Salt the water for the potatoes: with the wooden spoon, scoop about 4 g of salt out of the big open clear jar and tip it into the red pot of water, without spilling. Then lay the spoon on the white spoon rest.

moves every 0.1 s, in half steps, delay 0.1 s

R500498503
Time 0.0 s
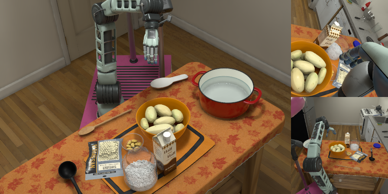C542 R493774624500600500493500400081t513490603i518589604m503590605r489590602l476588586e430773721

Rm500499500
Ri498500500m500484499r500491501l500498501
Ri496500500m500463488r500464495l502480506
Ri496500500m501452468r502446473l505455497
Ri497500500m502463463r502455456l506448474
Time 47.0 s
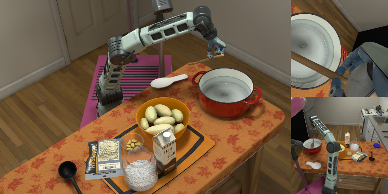C542 R561792635485591461587531539002t515528591i515546592m505538553r491536547l482535543e453784650

R493536548516468513500e506516469
R493540550516468513500e507518468
R491544552514468514500e508516472
R491546555513468513500e512518474
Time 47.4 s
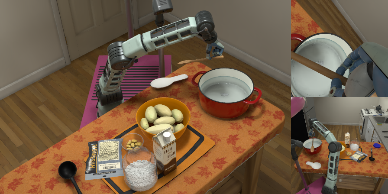C542 R559801645485593468571533562002t515528591i515546592m505538553r491536547l482535543e453787644

R490548557512468514500
R489548556513468515500
R489550559513468515500
R487552560510468515500
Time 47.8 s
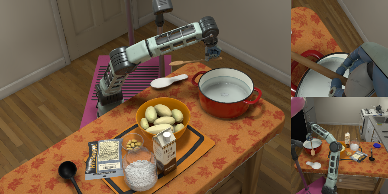C542 R557812658482594473550533580002t515528591i515546592m505538553r491536547l482535543e456791639

R486554564510468515500
R484556565510468515500
R483556564507466515500
R482556562506466516500e538528484
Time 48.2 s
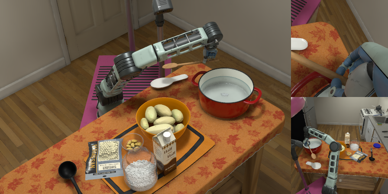C542 R554825671478594474524531592002t515528591i515546592m505538553r491536547l482535543e461795635

R480558563506468516500e543530485
R480558563506468516500
R477558563504466517500
R474560563503466516500
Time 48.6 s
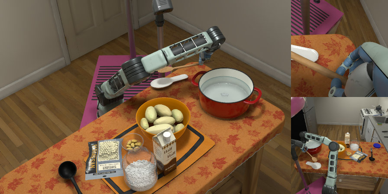C542 R549838685473592471496529596002t515528591i515546592m505538553r491536547l482535543e470801633

R473560561503468516500
R475556555502470514500
R477552548500472513500
R483540533501480510500
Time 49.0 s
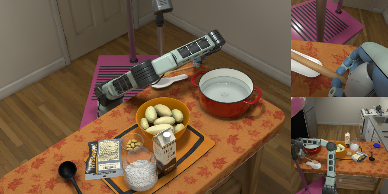C542 R544851697471589465470526592002t515528591i515546592m505538553r491536547l482535543e480806634

R488526520499488506500
R495512509
hold
R498498501
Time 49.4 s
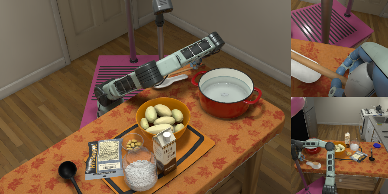C542 R542856700471588463461524589002t515528591i515546592m505538553r491536547l482535543e485809635

hold
R498500501
R498506501501500502500e505510493
R498514501e508514491
R498522501
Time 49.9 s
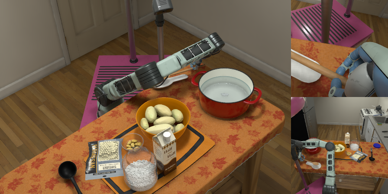C542 R542858700470588464461524589002t515528591i515546592m505538553r491536547l482535543e485810634

R498524501
R498522501
R500518503
R500514503
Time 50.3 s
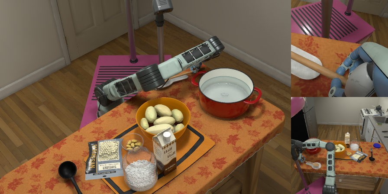C542 R542863700470588464461524589002t515528591i515546592m505538553r491536547l482535543e486812632

R498510501
R498504501
hold
hold
